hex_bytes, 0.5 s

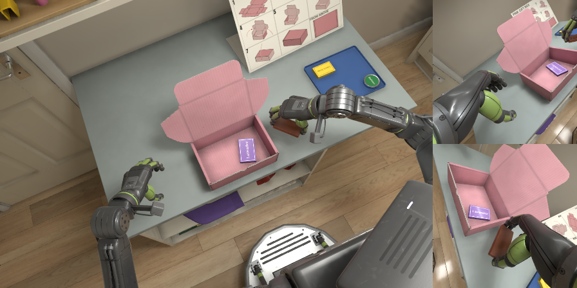R 143 904 423, 1 100 0, -89 1 45, 80, tips 15 1 125, 24 96 126, 6 96 125, -10 43 56, -22 42 51. L -236 840 235, 24 96 15, 7 14 -99, 62, tips 15 -8 124, 21 -85 126, 4 -86 125, -12 -85 121, -27 -88 109. Base. Camera 1867, -8 92 38, 100 9 0

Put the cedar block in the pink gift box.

C21BF87F78037FE7495198008008008008008008008008008008008008008008007FA7FF80180080080059C800800800800800800800800800800800800800800800800800800
